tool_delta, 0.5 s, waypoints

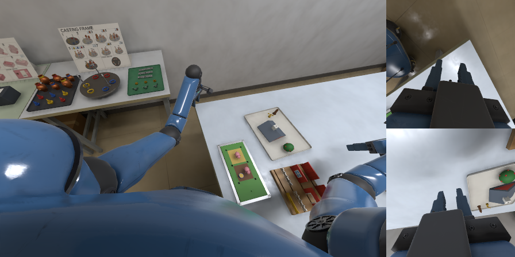R 763 564 247, -7 94 34, -98 0 -18, 26. L 13 600 567, 5 99 11, 53 -12 84, 36. Base. Camera 706, 0 85 53, 100 0 0

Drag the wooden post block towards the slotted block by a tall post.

R614425473533489578500 L500500500500500500499 B500500500
